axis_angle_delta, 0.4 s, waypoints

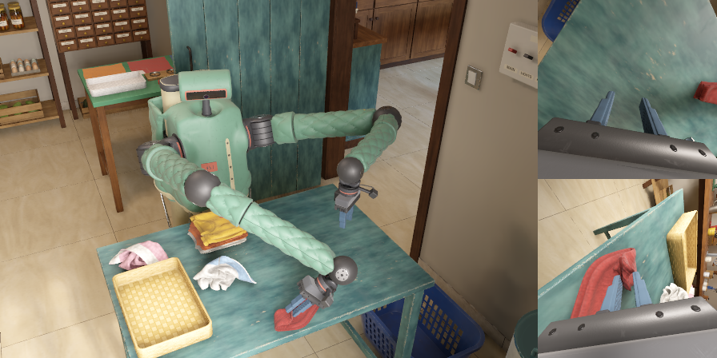R 931 -106 41, -24 -69 -68, -22 -65 73, 20. L 744 223 145, 0 0 -100, 49 -87 0, 44. Base. Camera 1937 -736 1282, -74 40 -54, 48 87 -1

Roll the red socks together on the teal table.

right position: 0.6 2.4 2.3; rotation: 0.70 -0.26 0.67 5.3; gripper: 2.5
left position: 0.0 0.0 0.0
base: 0.0 0.0 0.0
